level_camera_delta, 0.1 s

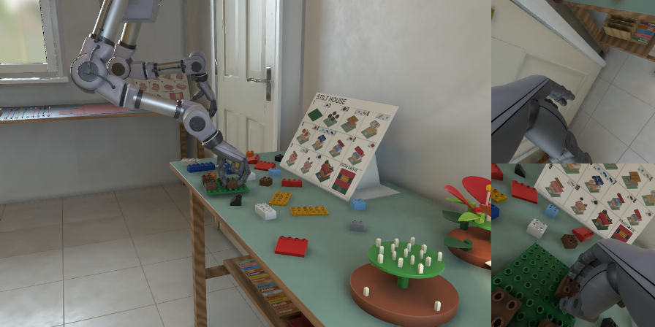R -42 395 1252, 0 100 1, 96 0 29, 25, tips 15 25 124, 22 66 125, 5 65 124, -12 43 55, -28 40 51. L -209 277 1928, -50 85 20, -87 -48 -14, 96, tips 15 12 123, 26 -105 124, 5 -106 125, -16 -106 122, -39 -101 104. Base. Camera 428, 0 26 97, 100 0 0

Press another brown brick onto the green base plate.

R501503500500500500485t505540483i498481493m500482492r500500500l500500500 L500500500500500500500l500499499
